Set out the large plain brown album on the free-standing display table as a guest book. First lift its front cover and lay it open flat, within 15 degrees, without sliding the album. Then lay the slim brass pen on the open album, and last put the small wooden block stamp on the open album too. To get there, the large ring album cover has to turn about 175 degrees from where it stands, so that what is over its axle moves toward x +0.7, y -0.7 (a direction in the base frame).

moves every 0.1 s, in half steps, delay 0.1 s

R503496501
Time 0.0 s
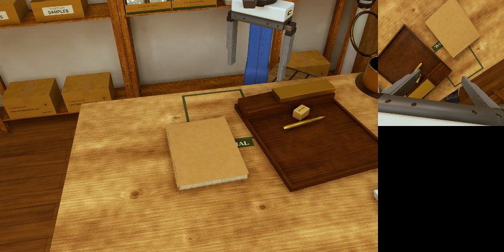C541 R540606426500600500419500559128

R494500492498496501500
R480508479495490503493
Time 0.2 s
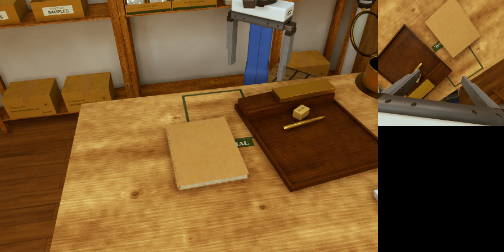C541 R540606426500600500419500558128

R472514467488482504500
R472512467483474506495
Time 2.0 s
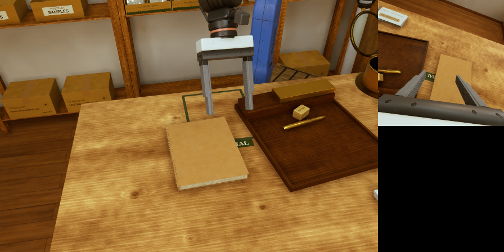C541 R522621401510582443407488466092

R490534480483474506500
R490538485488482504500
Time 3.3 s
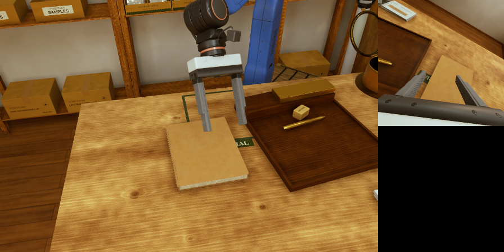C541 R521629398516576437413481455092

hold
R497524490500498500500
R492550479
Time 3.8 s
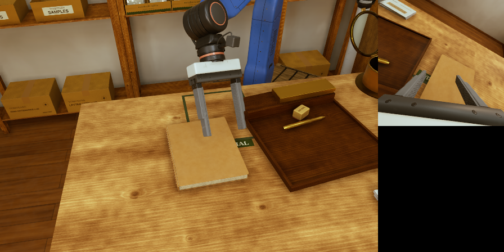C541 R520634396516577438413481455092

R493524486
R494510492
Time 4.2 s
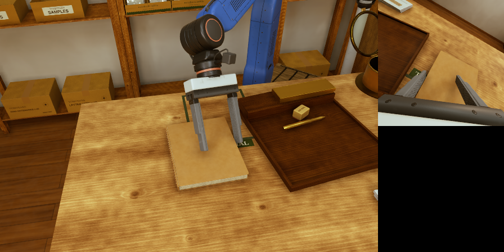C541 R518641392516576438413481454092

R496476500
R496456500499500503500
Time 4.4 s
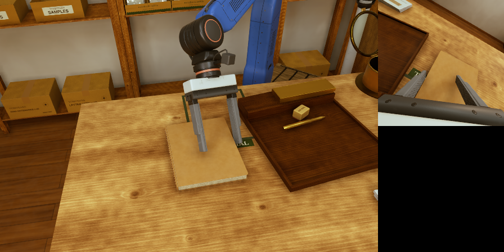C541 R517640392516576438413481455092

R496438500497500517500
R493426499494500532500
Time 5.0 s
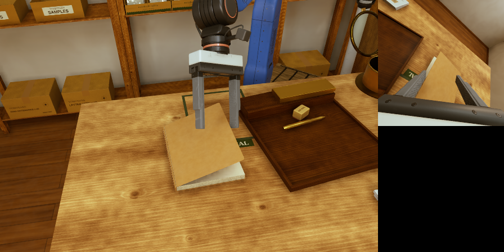C541 R515622391498575434420459456092

R455426495492510515500
R445444496495518494500
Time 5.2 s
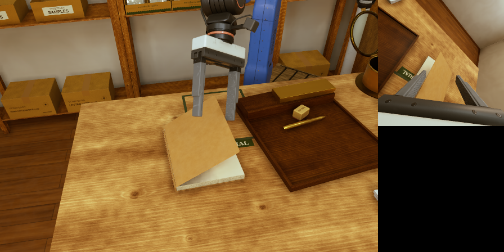C541 R511612391487572431427446458092

R458468496496516488500
hold
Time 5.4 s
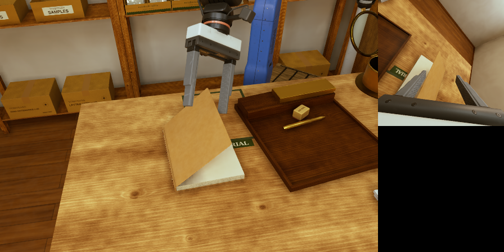C541 R506608390486571431423448463092

hold
R501498502500500500500
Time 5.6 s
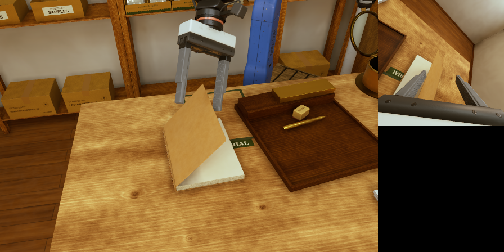C541 R504607390485571431421450465092

hold
hold
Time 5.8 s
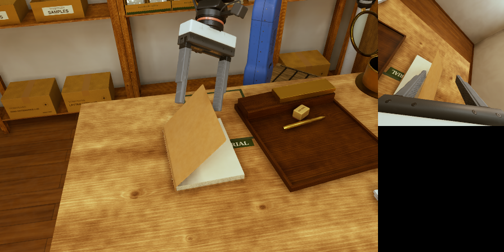C541 R504607390485571431421450465092

hold
R477484498499508485463
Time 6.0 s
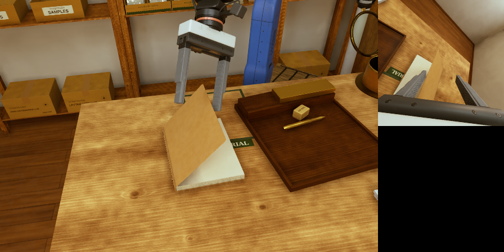C541 R504607390485571431421450465092

R451474495499516471460
R436476492501518462460
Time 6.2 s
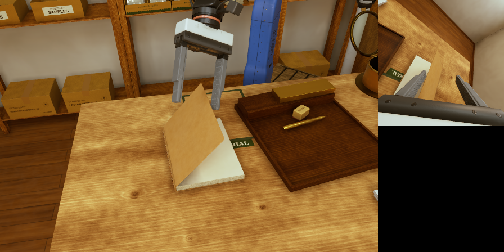C541 R501605390487572432416455468092

R442480491503516461460
R441486489503514461500
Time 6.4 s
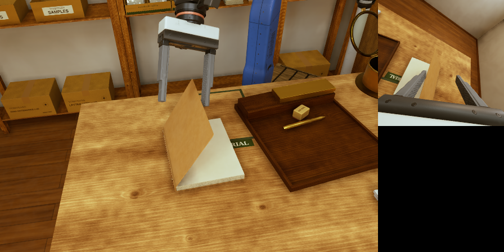C541 R494603389493574433409467473078

R437490487505512462466
R430498486507508465500
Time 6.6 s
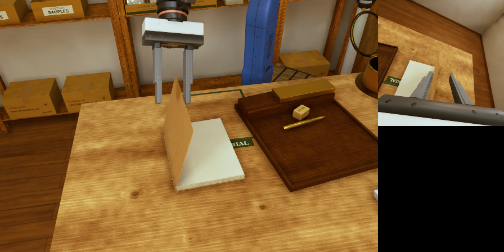C541 R488602388500575434405480477052

R425506484511504468500
R424516487513502471500
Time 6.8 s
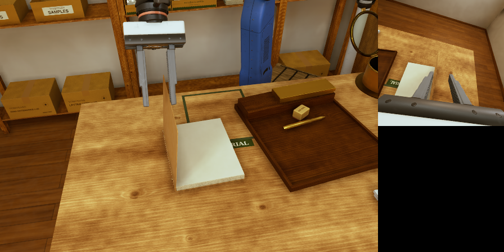C541 R481603386508577437402493479032

R424528487514500475500
R425540488516498479500
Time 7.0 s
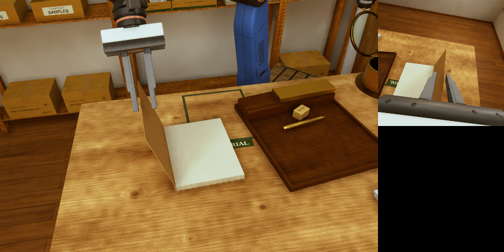C541 R473605384515579441402504479028

R426550490518498482500
R430560490518498482500
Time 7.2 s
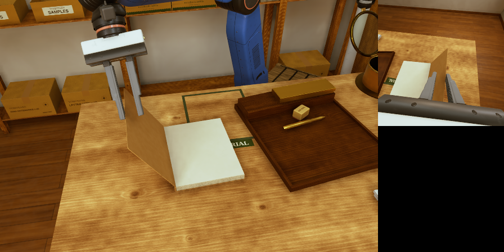C541 R465609383522581446403512479028

R438566493516498483500
R445572494513498482500
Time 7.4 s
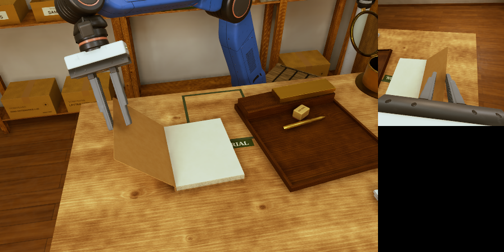C541 R458616382527583451404519479028

R455570495511498481500
R469566495507500483500
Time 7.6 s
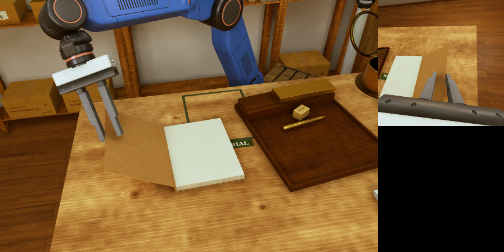C541 R453624381532583455406526480028

R479558499504500487500
R492544502501500493500
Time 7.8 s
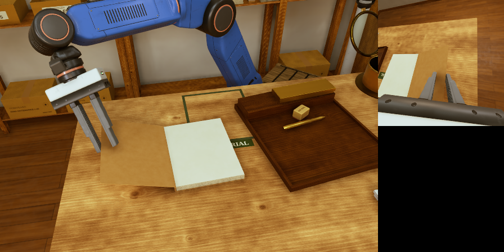C541 R449631381537582457407532480028

R495536503
R488518504
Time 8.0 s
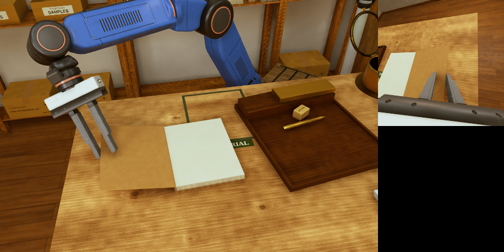C541 R448636381540581457408534480030

R479504502
R480496501
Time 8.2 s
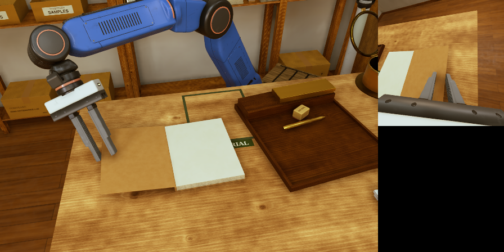C541 R447637381539581457408534480028

hold
R503496501500500500500
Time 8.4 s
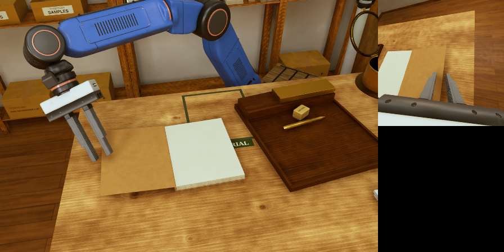C541 R445637381539581457408534480028

hold
hold
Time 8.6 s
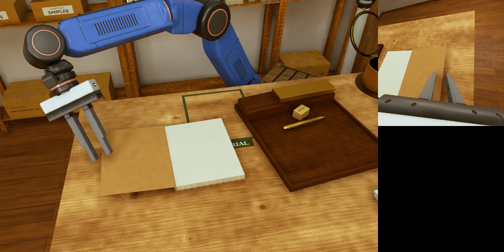C541 R445637381539581457408534480028

R495480503498500514500
R491464504496500527500
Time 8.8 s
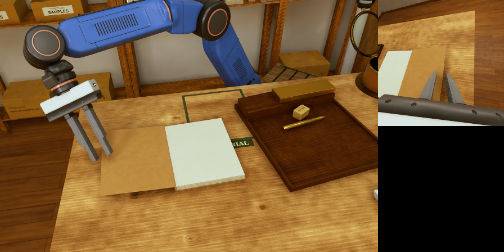C541 R444637381538582457407532480028

R500440504492500538500
R516434505492500538500
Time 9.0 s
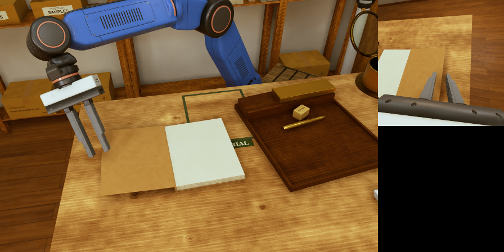C541 R443633382530584455405523479028

R549430509496496527500
R577440515500490513500
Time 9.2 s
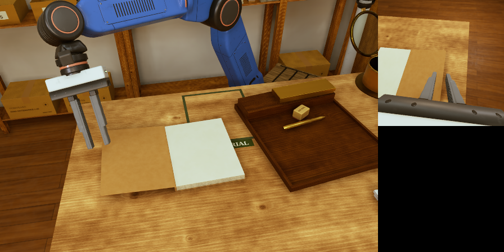C541 R445626382520586453403511479028

R597462521503480510500
R606478525504470512500
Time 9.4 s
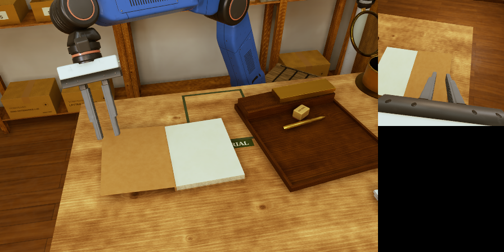C541 R456621384519587455404506473028

R604490524504464512500
R592496523505462511503
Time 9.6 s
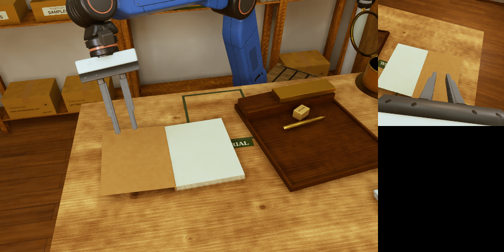C541 R466620387520588458408502461028

R584498521505460511500
R582498522506460513504
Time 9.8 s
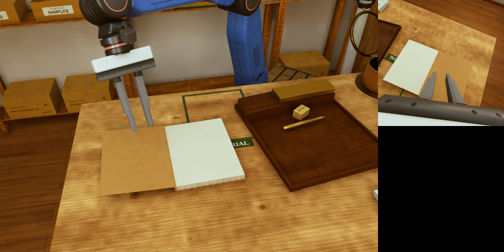C541 R473620389521590461412500452028

R581496520506460513500
R582496522506462513500
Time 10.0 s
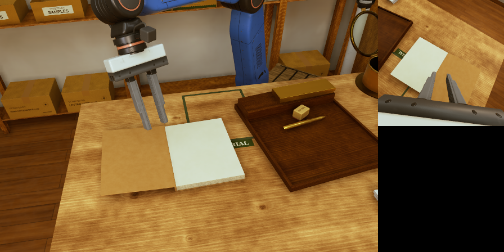C541 R483620391522592467422497438032

R580498521504462512500
R582498522504460512500
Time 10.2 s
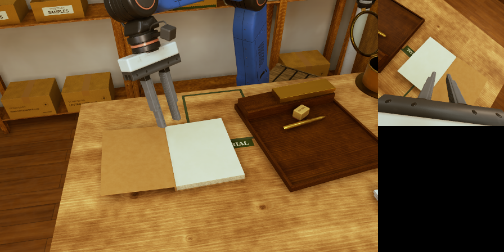C541 R489620393522593470428495430032

R580498521506460513500
R580496521506460513503
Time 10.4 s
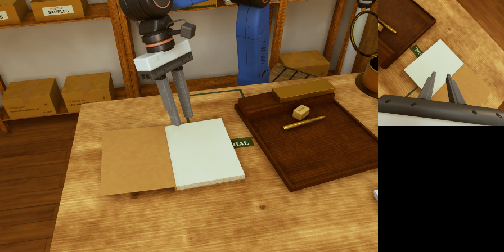C541 R496621395522594474439493421032

R579496519504462513500
R580496521504462512500
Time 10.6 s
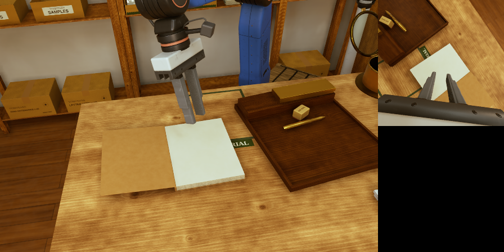C541 R506621398520596480454492412032

R580498521505462511500
R578498522506460513500
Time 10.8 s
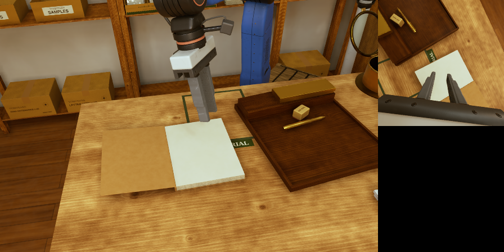C541 R512621399519597483463491408035

R577496520506460513500
R577496520505462511500
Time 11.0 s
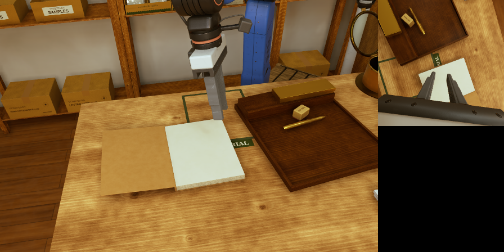C541 R519621402516598487476492403035

R577498520504462512500
R578498522504462512500
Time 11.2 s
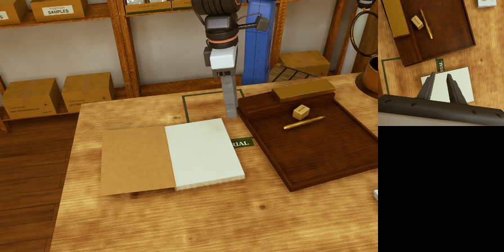C541 R527621404514599491489493401035

R577502520504460513500
R579504519506462513500
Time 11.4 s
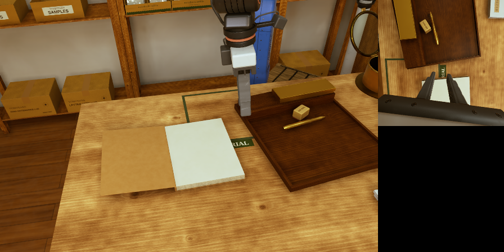C541 R536621406509599495507494400035

R586508520505462511500
R594514522505464511500
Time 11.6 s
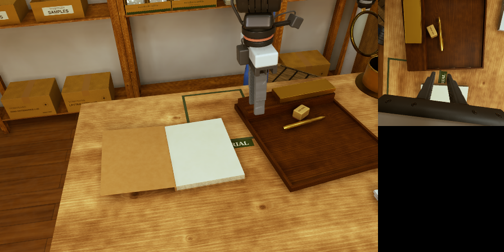C541 R542622408506600497517496401035

R599520524503470510500
R599526524503478505500
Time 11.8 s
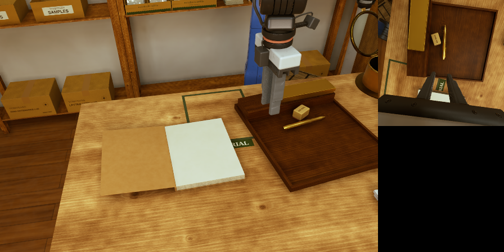C541 R554625411501600499531499405035

R582526517501488502500
R560520513
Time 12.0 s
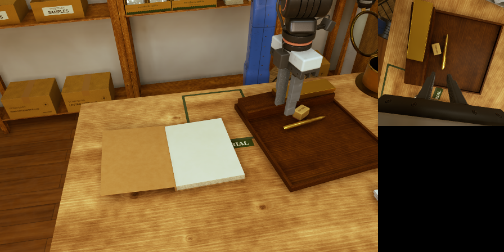C541 R561627412500600500536500407035

R533510508
hold
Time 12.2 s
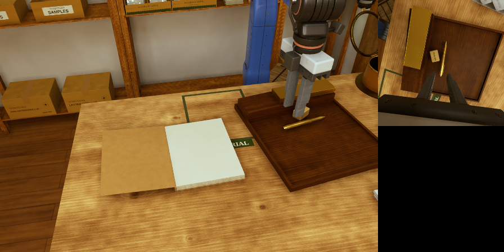C541 R567629414500600500536500407035

hold
hold
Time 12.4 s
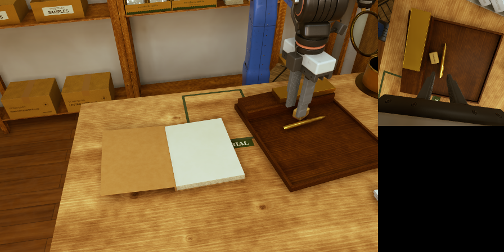C541 R567629414500600500536500407035

hold
R504510500
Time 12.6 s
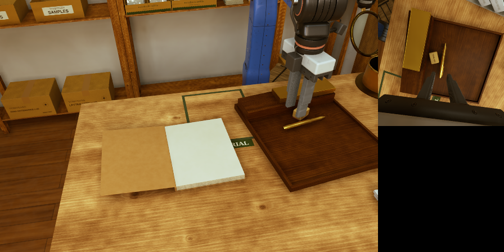C541 R567629414500600500536500407035

R507524501
R507542501
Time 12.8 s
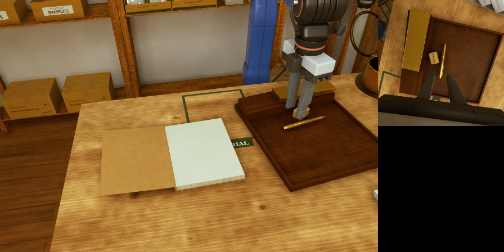C541 R567631413500600500536500407035

R505548502
R503546501
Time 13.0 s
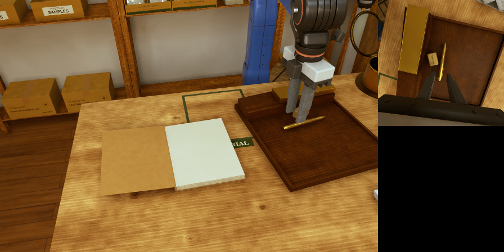C541 R568636413500600500536500407035

R503536501
R501522502
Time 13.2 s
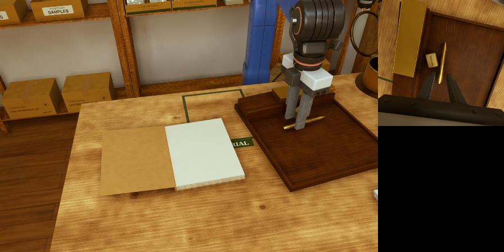C541 R568640413500600500536500407035

R501512502
R501502502
